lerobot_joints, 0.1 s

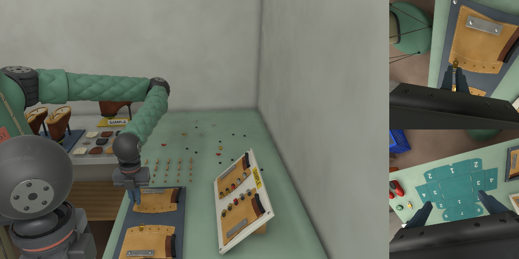R joints 6 105 1 122 106 -87 31, 548 -541 323, 0 0 -100, 0 100 0, 110. L joints 76 34 -93 131 73 -89 8, 498 11 59, 0 0 -100, 100 1 0, 9. Torso joints 635. Base. Camera 734 -809 707, -3 90 -43, 100 1 -4
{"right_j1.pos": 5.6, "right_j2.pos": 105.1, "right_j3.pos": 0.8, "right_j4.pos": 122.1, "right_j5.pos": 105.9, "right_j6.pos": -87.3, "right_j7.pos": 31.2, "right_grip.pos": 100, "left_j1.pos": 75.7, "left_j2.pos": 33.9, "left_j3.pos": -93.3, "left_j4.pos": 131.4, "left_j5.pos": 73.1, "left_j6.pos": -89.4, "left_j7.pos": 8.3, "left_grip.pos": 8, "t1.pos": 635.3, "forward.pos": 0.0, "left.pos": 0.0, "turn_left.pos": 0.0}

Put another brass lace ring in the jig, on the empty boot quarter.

{"right_j1.pos": 5.6, "right_j2.pos": 105.1, "right_j3.pos": 0.7, "right_j4.pos": 122.1, "right_j5.pos": 105.9, "right_j6.pos": -87.3, "right_j7.pos": 31.2, "right_grip.pos": 100, "left_j1.pos": 75.5, "left_j2.pos": 33.8, "left_j3.pos": -93.5, "left_j4.pos": 131.3, "left_j5.pos": 72.9, "left_j6.pos": -89.3, "left_j7.pos": 8.2, "left_grip.pos": 0, "t1.pos": 635.2, "forward.pos": 0.0, "left.pos": 0.0, "turn_left.pos": 0.0}
